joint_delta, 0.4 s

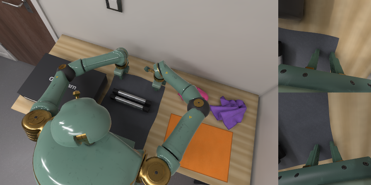R joints 104 22 -109 78 -110 86 -59, 581 -122 813, 1 0 -100, 100 0 1, 29. L joints 82 20 -73 78 107 -116 2, 578 108 813, 0 0 -100, 100 0 0, 29. Torso joints 231. Base. Camera 61 -181 1838, 39 13 -91, 36 -93 2

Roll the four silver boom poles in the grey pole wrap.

R499504499510497497508489 L497503498509497503509491 B500500500
